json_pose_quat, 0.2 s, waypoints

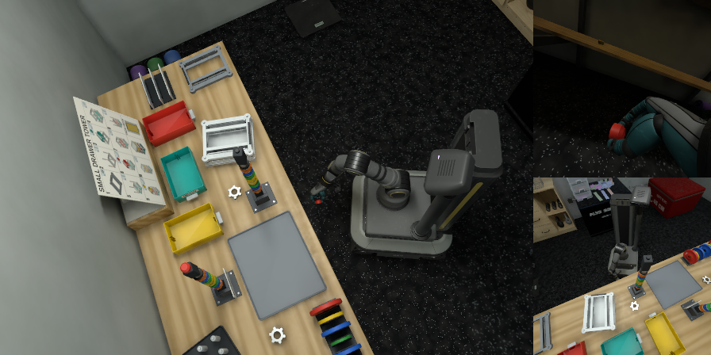R 405 19 288, -10 40 -91, 97 24 0, 11, tips 13 23 104, 13 56 105, 5 38 53. Base. Camera 272 672 2268, 19 -35 -92, -98 -11 -16
{"arm": {"position": [0.405, 0.019, 0.288], "rotation": [0.167, -0.602, -0.770, -0.132], "gripper": 0.011, "thumb": [0.013, 0.023, 0.104], "index": [0.013, 0.056, 0.105], "middle": [0.005, 0.038, 0.053]}, "base": [0.000, 0.000, 0.000]}

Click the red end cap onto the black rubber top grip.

{"arm": {"position": [0.405, 0.000, 0.353], "rotation": [0.115, -0.616, -0.774, -0.095], "gripper": 0.000, "thumb": [0.014, 0.033, 0.102], "index": [0.014, 0.046, 0.102]}, "base": [0.000, 0.000, -0.001]}
